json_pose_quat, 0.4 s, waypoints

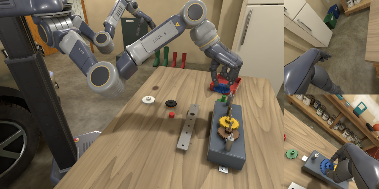R 563 -538 155, 1 -3 -100, 74 -67 3, 9, tips 15 30 124, 15 62 126, 7 45 63, -10 42 56, -22 42 51. L 542 133 186, 0 0 -100, -100 0 0, 96, tips 15 12 123, 21 -106 124, 4 -106 125, -13 -107 122, -28 -104 102. Base. Camera 174 -912 429, 25 81 -53, 95 -32 -5
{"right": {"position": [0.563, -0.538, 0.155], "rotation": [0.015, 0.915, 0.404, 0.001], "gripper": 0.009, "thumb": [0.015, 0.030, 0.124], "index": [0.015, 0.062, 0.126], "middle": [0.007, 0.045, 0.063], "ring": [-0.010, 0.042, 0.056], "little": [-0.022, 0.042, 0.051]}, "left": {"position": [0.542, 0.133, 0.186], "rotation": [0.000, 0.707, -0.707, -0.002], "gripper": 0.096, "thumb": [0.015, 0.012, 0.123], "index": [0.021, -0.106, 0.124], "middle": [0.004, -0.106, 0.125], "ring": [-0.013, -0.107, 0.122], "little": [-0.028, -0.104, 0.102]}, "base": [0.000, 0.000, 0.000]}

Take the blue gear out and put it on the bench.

{"right": {"position": [0.574, -0.433, 0.084], "rotation": [0.009, 0.915, 0.404, 0.002], "gripper": 0.000, "thumb": [0.015, 0.038, 0.122], "index": [0.016, 0.055, 0.123], "middle": [0.007, 0.044, 0.063], "ring": [-0.011, 0.043, 0.056], "little": [-0.022, 0.042, 0.050]}}
